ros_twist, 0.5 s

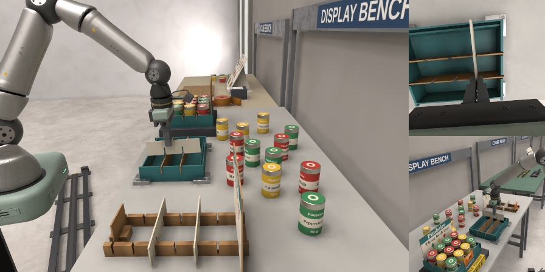R 511 0 111, 4 -1 -100, -26 -97 0, 2. Base. Camera 467 -835 449, 18 91 -36, 98 -21 -5

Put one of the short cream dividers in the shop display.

twist: {linear: {x: -0.001, y: 0.001, z: -0.017}, angular: {x: 0.00, y: 0.00, z: 0.00}}
gripper: {position: 0.000}
cmd_vel: {linear: {x: 0.000, y: 0.000}, angular: {z: 0.000}}
